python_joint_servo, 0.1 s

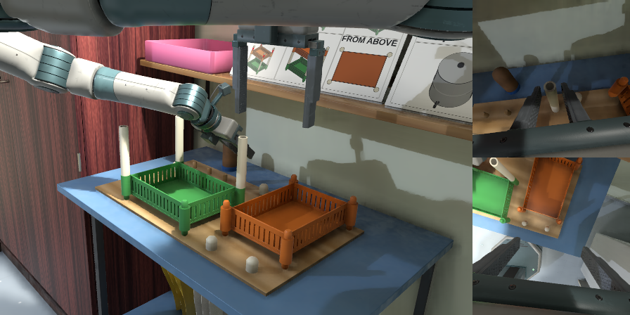R joints 92 66 -82 126 -86 96 -117, 483 -343 1094, 5 0 -100, -5 -100 0, 128. L joints 63 5 -86 72 16 -61 73, 806 -88 881, 75 -13 -64, -18 -98 -1, 42. Torso joints 782. Base. Camera -186 -693 1275, 80 50 -34, 55 -84 4
right.servo_j([1.598, 1.145, -1.424, 2.203, -1.505, 1.681, -2.035])
right.gripper.move(0.128)
left.servo_j([1.105, 0.088, -1.509, 1.259, 0.283, -1.066, 1.282])
left.gripper.move(0.042)
torso.move(0.782)
base.move(0.000, 0.000, 0.000)

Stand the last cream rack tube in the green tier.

right.servo_j([1.600, 1.145, -1.423, 2.204, -1.503, 1.683, -2.034])
left.servo_j([1.103, 0.055, -1.516, 1.159, 0.285, -0.997, 1.270])
